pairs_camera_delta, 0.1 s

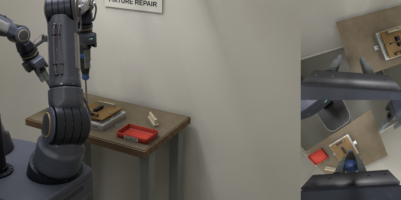R -241 -133 1843, 0 93 37, -56 -31 77, 29. L -408 -75 1962, 34 75 57, 60 30 -74, 58. Base. Camera 769, 0 -93 -37

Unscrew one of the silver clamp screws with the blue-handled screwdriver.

R: position x=+0 y=+0 z=+1 rotation rx=-0.1 ry=+26.5 rz=+10.4 grip=-29 | L: position x=+0 y=+0 z=+0 | base forward=+0 left=+0 turn_left=+0.0
